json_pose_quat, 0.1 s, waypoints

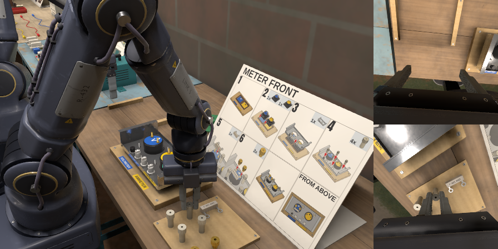R 336 -262 53, 0 -1 -100, 90 -44 0, 16. L 335 237 151, 1 0 -100, 1 -100 0, 110. Base. Camera 15 -777 595, 45 74 -49, 85 -52 0
{"right": {"position": [0.336, -0.262, 0.053], "rotation": [0.005, 0.849, 0.529, -0.004], "gripper": 0.016}, "left": {"position": [0.335, 0.237, 0.151], "rotation": [0.001, -1.000, -0.004, -0.003], "gripper": 0.110}, "base": [0.000, 0.000, 0.000]}

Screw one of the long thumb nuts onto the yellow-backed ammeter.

{"right": {"position": [0.337, -0.259, 0.112], "rotation": [0.003, 0.804, 0.594, -0.003], "gripper": 0.000}, "left": {"position": [0.336, 0.236, 0.152], "rotation": [0.000, -1.000, -0.001, 0.003]}, "base": [0.000, 0.000, -0.001]}
